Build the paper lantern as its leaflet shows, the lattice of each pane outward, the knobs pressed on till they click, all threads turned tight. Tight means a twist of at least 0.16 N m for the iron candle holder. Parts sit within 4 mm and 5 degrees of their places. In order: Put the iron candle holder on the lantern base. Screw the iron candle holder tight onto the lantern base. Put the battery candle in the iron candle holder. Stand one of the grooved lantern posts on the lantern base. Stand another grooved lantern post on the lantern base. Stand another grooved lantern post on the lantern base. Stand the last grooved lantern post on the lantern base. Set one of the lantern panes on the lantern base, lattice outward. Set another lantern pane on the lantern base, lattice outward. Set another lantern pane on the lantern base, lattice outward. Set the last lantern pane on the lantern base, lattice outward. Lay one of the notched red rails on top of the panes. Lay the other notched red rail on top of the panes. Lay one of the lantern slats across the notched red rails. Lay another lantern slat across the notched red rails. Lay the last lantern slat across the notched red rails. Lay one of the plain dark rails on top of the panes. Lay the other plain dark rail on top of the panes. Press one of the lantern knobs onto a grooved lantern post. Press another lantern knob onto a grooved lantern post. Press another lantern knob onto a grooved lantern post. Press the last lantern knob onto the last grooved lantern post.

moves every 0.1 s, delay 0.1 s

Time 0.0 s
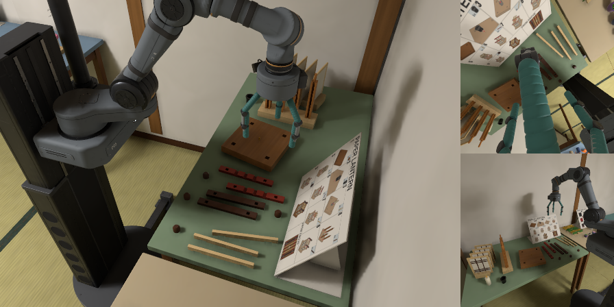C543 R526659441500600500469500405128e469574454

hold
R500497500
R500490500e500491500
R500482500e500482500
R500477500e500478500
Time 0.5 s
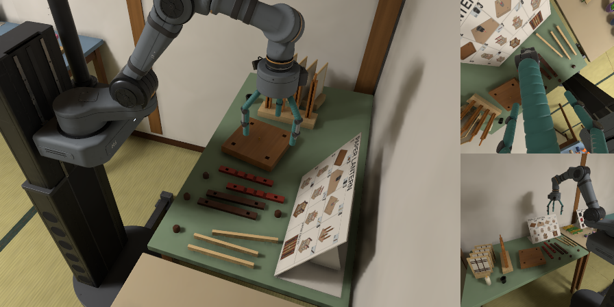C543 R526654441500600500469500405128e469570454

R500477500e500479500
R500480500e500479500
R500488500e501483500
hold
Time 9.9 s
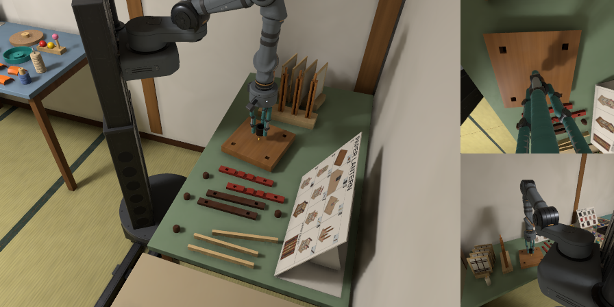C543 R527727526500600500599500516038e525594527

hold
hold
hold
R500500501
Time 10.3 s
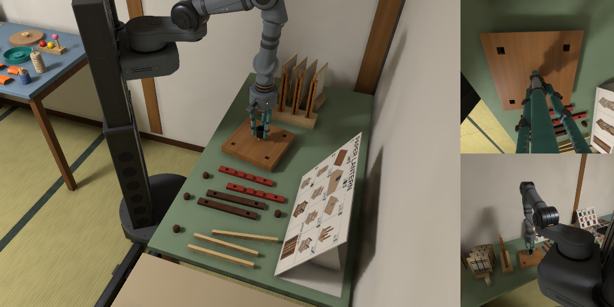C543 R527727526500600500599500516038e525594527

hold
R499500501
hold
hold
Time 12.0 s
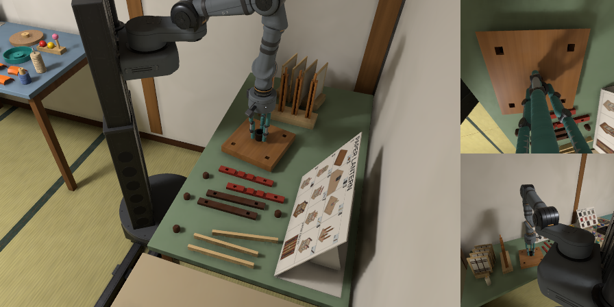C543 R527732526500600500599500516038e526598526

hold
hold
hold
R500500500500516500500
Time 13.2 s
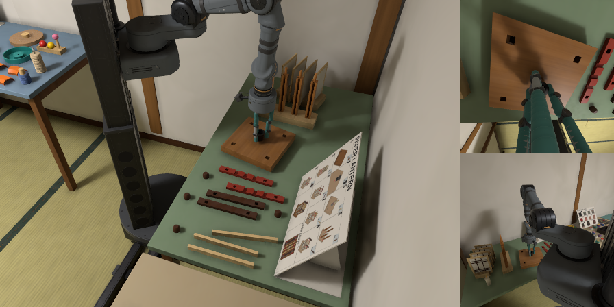C543 R527732526500600499525499403038e522599529

R500500500500557499500
R500500500500556499500
R500500500500556500500
R501500501501556500500
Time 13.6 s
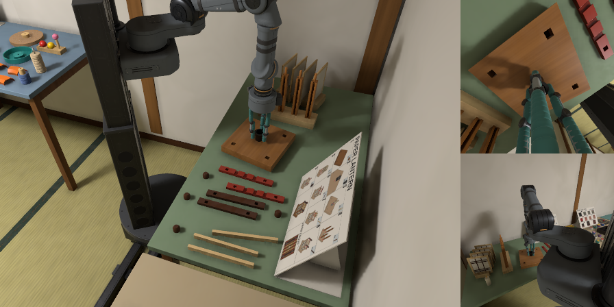C543 R526732526500600499444499417038e520599531

R501500501501556499500
R501500501500556499500
R501500501501556499500
R502500501501556499500
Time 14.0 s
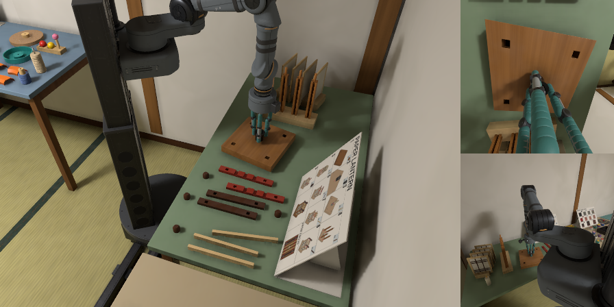C543 R526732526500600499401500487038e519599531

R502500501501556500500
R503500501501556500500
R503500501501555499500
R503500501501555499500
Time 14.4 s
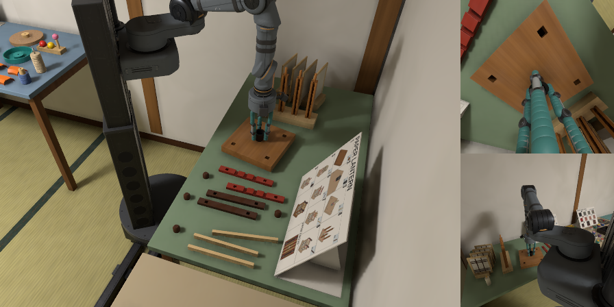C543 R526732526500600500424500565038e519599531

R504500501501555499500
R504500501501550500500
R504500501501541500511
R504500501501524499500
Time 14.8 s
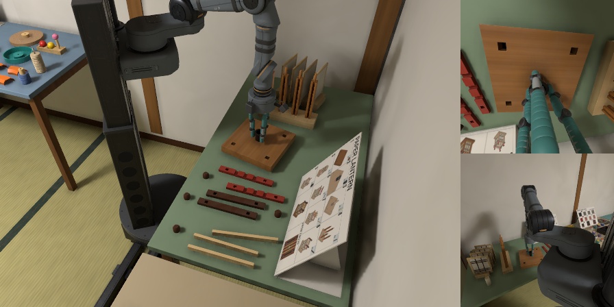C543 R526732526500600500488500599041e519599531

R503501500500508500500
R500500500500501500500
hold
hold
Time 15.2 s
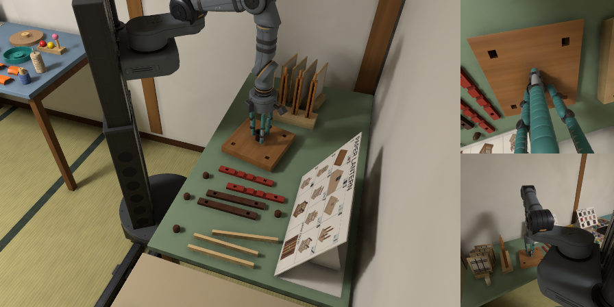C543 R527732526500600500496500600049e519599531

hold
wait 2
R500500499
hold
R500500499
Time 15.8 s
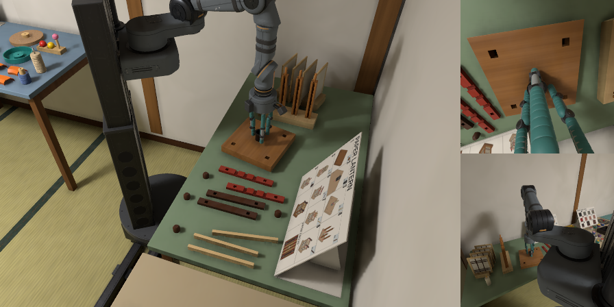C543 R527732526500600500496500600049e519599531

hold
hold
hold
R500500500500484500500
R499500500499466500500
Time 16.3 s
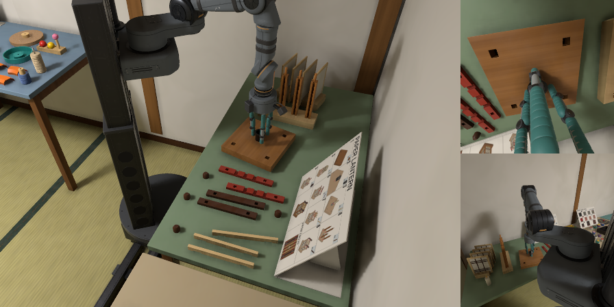C543 R527732526500600500487500599049e519599531

R499500500499454500500
R499499501499448501500
R499500501499445501500
R500500500500444500500
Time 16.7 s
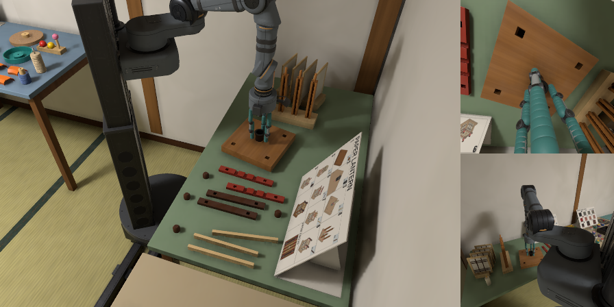C543 R526732526500600499423500564049e519599531

R499500500500444500500
R499500499499444500500
R499500500499445500500
R500500500500445500500
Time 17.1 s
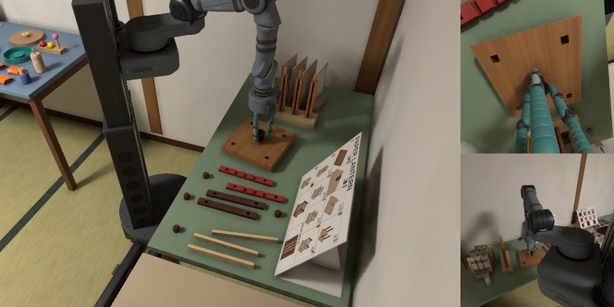C543 R527732526500600499401500484049e519599531

R499500500500445501500
R499500499499445500500
R499500499500445500500
R499500500500445501500
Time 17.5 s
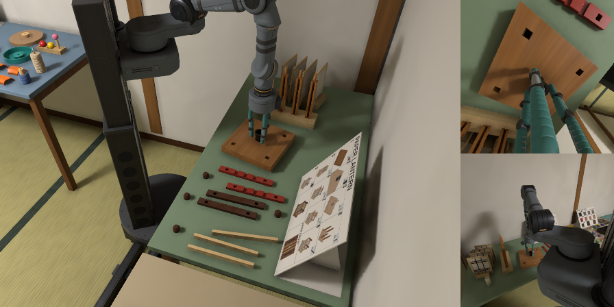C543 R527732526500600500445500416049e519599531

R499500499499444501500
R500501499500445500500
R500500500500445500500
R500500501500444500500
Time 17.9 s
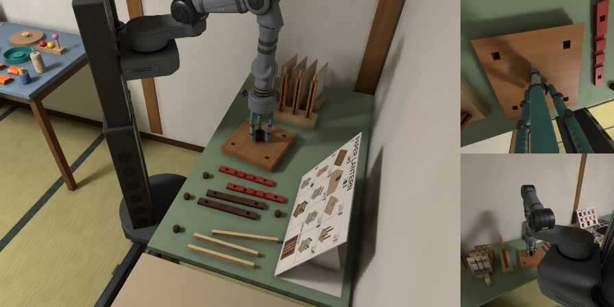C543 R527732526501600500526500403049e522599529

R500500500500445500500
R500500499500445501500
R500500500499444500500
R500500501499444500500
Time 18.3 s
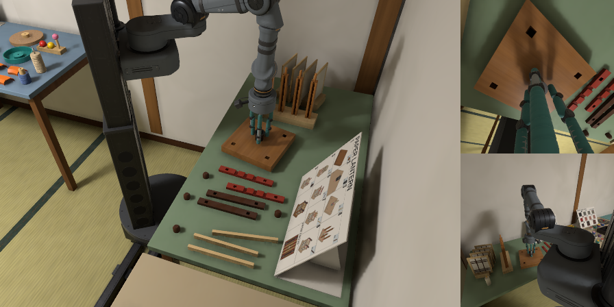C543 R527732526501600500589499454049e520599529

R500500501499444500500
R501500499499445500500
R501500499500451501500
R500500500500459501486e506500496
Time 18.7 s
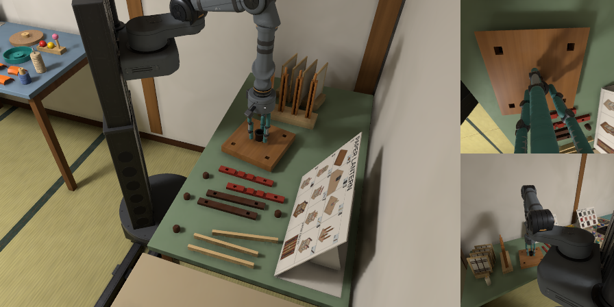C543 R527732526501600501595499532049e519599530

R500500500500476500500
R500500500
R500499500499499500500
Re509498494
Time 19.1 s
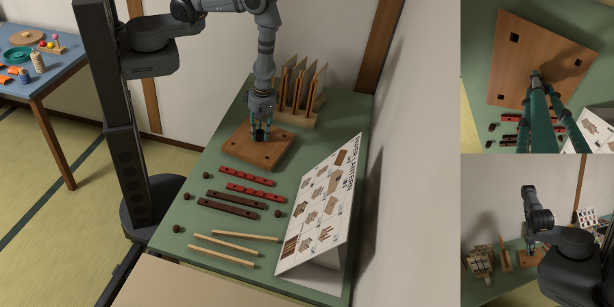C543 R527732527501600500585499552039e519599531

Re510498491
R500500499500501500495
Re511498490
Re511498490
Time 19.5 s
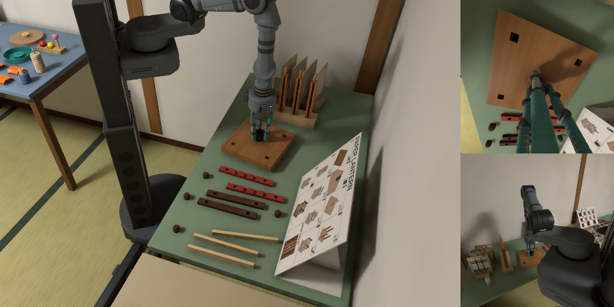C543 R527732527500600500586500552038e519599531

Re511498490
Re511498490
Re511498490
Re511498490
Re511498490
Re511498490
Re511498490
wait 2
R500500500500517500500
R501500501500535499500
R501500502501548499500
R501500502501554499500
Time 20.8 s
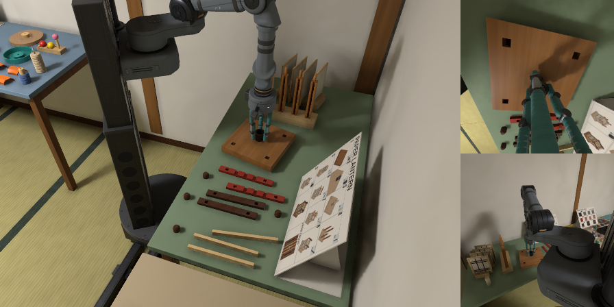C543 R527732527501600500598499520038e520599530

R501500501500557500500
R501500502500557500500
R501501502500558500500e503500499
R501501502500558500500e506500498
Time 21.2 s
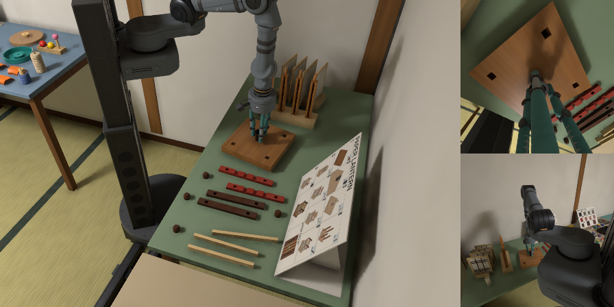C543 R527732526501600499580499440038e521599530

R501501502501557500500e503499499
R501500502501558499500
R502500502500558500500
R502500503500558500500
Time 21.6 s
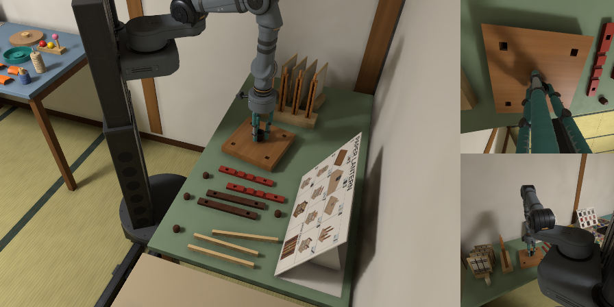C543 R527732526501600499506499400038e521599530

R502500503501557499500
R503500503501558499500
R503500503501558499500
R503501503501558500500
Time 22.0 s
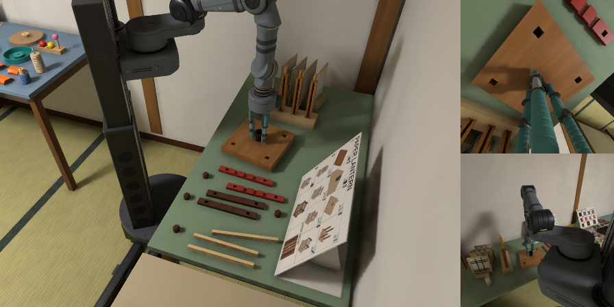C543 R526732526500600499428499430038e520599531

R504501504501558500500
R504501504501558500500
R504501504501558500500
R505501504501558499500
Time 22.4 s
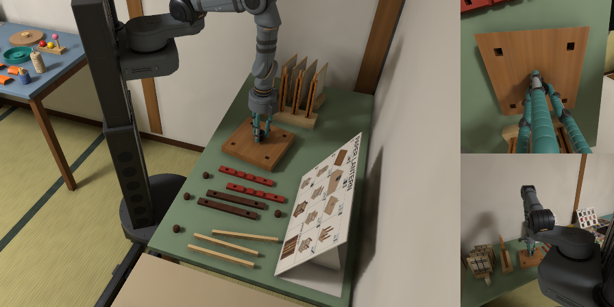C543 R526732526499600499400499509038e520599531

R505501504501557499500
R505501504501557499500
R506501503501558499500
R506501503502557499500
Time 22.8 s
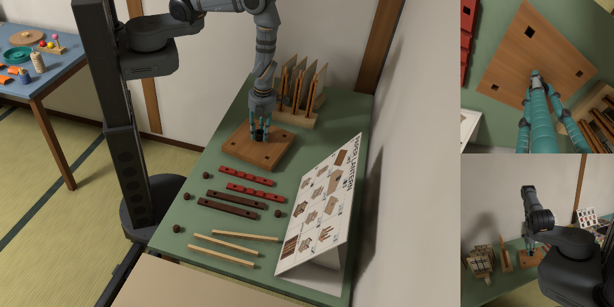C543 R526732526499600499442500581038e519600531

R506501503502552499500
R507501503501543499510
R507501503500525500500
R506501503500509500500
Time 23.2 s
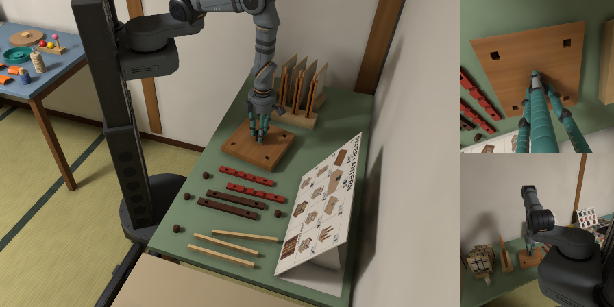C543 R526732527500600500508500600043e520600531

hold
R499499499
hold
R500500500
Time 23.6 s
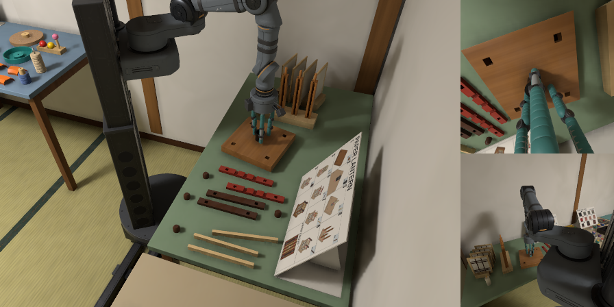C543 R527732527500600500511500599048e520599531

hold
hold
R499500500500483500500
R499499500500465500500
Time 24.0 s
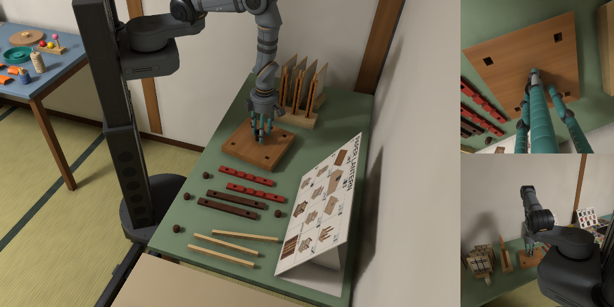C543 R527732527500600500509500600048e520600531

R499499500499452500500
R500500500499446500500
R500500500499443500500
R500500499499443500500
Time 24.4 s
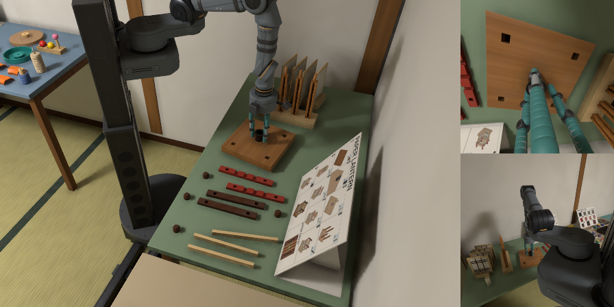C543 R527732527499600500440500580049e520599531

R501500499499442500500
R501500499499442500500
R501500500500442500500
R500500500500442500500
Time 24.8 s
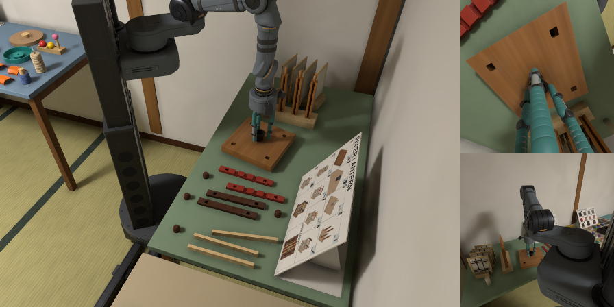C543 R527732527500600499400500506049e520599532

R500500500499442500500
R499500500499443500500
R499500500499443501500
R499500499499443501500
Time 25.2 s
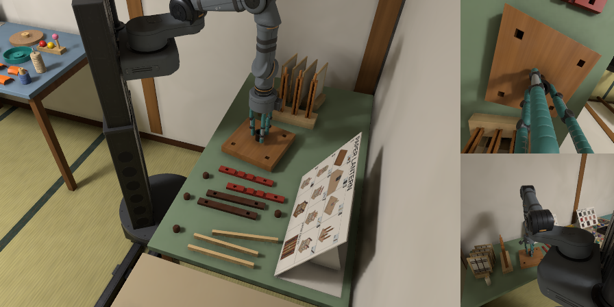C543 R527732527501600499431500428048e520599532

R499501499500442501500e502500498
R499501500500443501500
R499500501500443500500
R500500500500442500500
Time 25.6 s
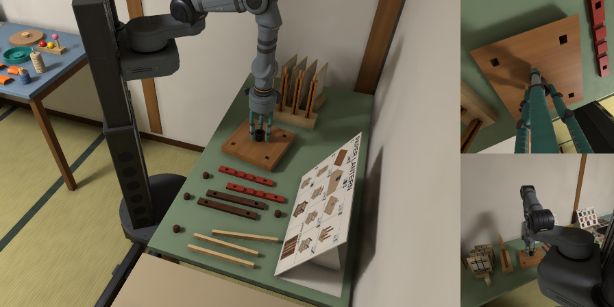C543 R527732527501600499511499401048e521599530

R500500499500443500500
R500500500499443501500
R500500500499443501500
R500500500500443500500
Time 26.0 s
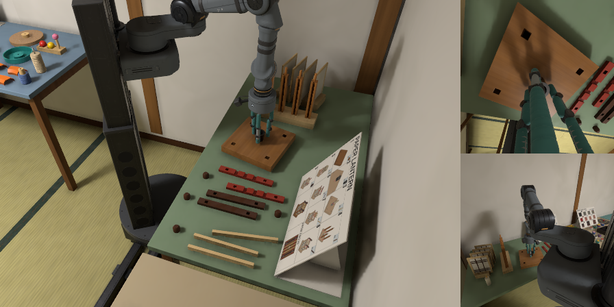C543 R527732527501600500583499444048e520599531

R500500499500443500500
R501500499500443500500
R500500501499448500500
R500500501499457500487
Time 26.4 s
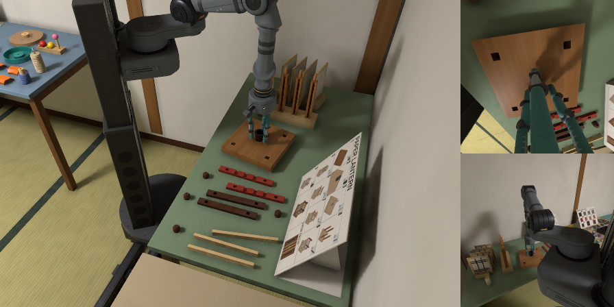C543 R527732527501600501597499525048e520599530

R500500500500476500500
R501500499500492501500
Re503499499
hold
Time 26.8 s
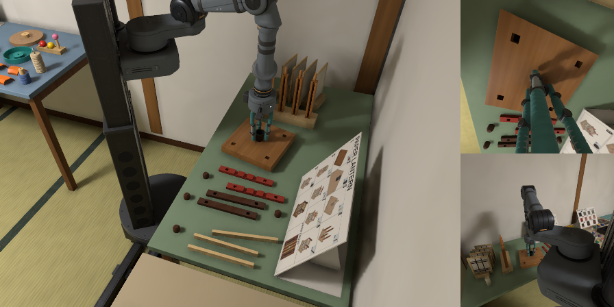C543 R527732527500600501584499554039e520599530

R501500502500501499494
hold
hold
R501500503500517500500
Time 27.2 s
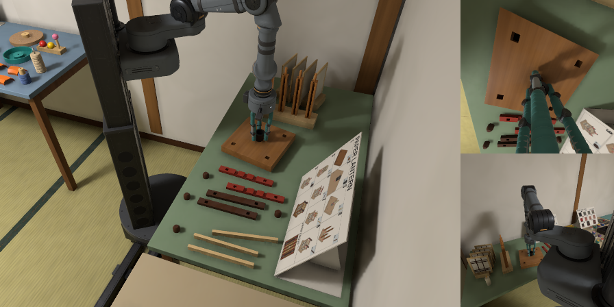C543 R527732527501600501584499554038e520599530

R501500503500535500500
R501500504500548499500
R502501504500555499500
R502501504500559500500
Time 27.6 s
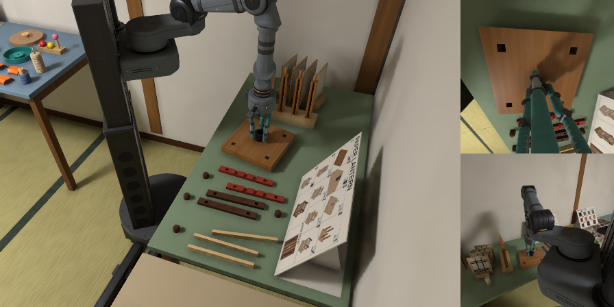C543 R527732527502600501600498503038e519600531

R502501504501559500500
R502501505501559499500
R502501505500559499500
R502501505500559500500
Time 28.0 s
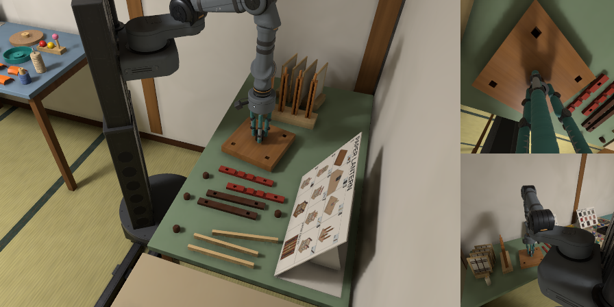C543 R527732526502600499567498426038e520599531

R502501505501559500500e501500504
R502501505501559500500e500501505
R502501506501559500500e499501507
R503501506501559500500e498502507
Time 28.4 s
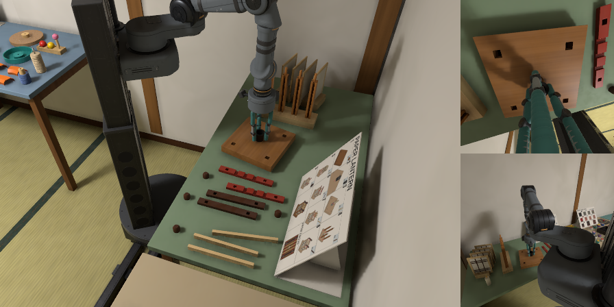C543 R527732526501600498487498401038e520599531

R503501506501559500500
R503501506501558500500
R504501507501559500500
R504501507501559500500
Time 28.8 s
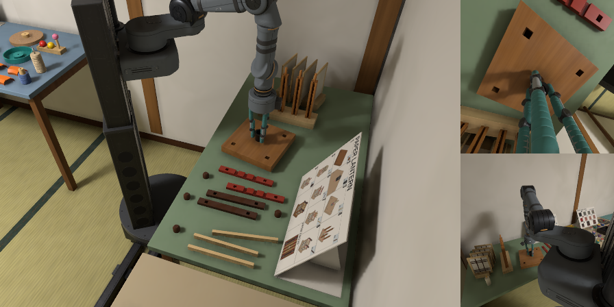C543 R526732526500600498416499445038e520600531

R504501507501559500500
R505501507501559500500
R505501507501559499500
R505501506501559499500
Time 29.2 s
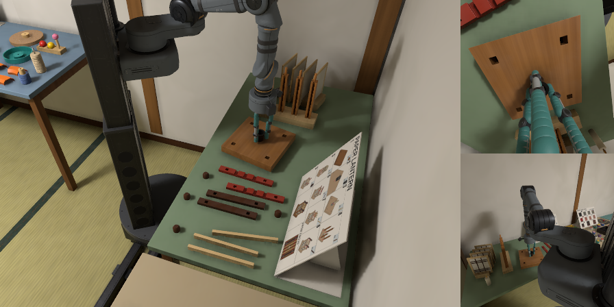C543 R526732526498600499404499528038e521600531

R505501506501559499500
R506501506501559499500
R506501506502558499500
R506501505502554499500
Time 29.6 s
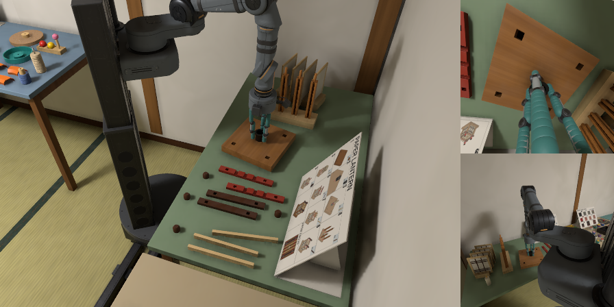C543 R526732526499600499458500591038e520600531

R507501505501545499511
R507501505501527500500
R505501504
R501501501500503500500
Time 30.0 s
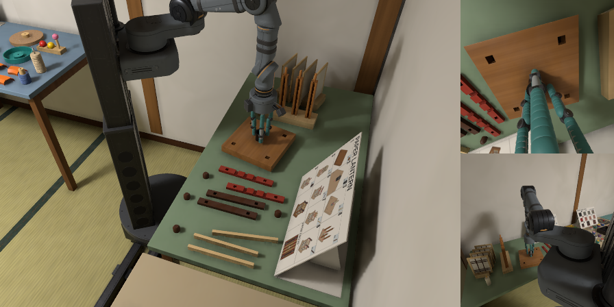C543 R527733528499600501509499600049e521600531

R499500500
hold
hold
hold
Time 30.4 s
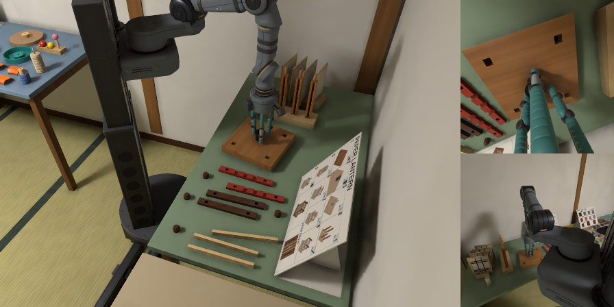C543 R527733528500600501510500599049e520600531

R500500500500483500500
R499499501500465500500
R499499501499452500500
R500500500499446500500
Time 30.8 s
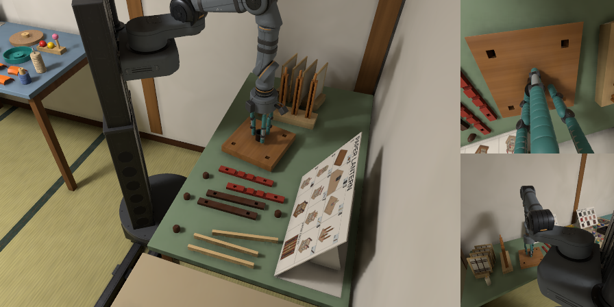C543 R527732528499600501477499597049e520600532

R500500500499443501500
R499500499499442500500
R500500498499442500500
R501500499499442500500
